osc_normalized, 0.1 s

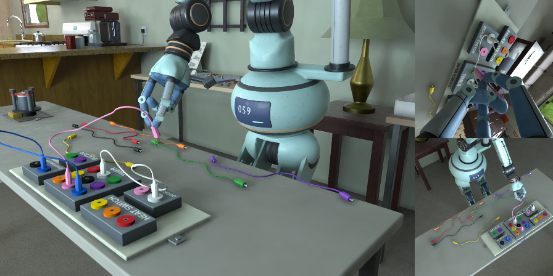R 516 102 877, 50 8 -86, 87 -3 50, 15, tips 0 28 102, 8 2 144, -9 3 144. Base. Camera 977 730 1068, -67 -68 -28, -71 70 -1

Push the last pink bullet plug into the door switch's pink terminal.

[0.054, 0.042, -0.044, -0.020, -0.102, -0.015, 1.00, 0.000, 0.000, 0.000, 0.000, 0.000, 0.000, 0.000, 0.000, 0.000, 0.000, 0.000, 0.000]
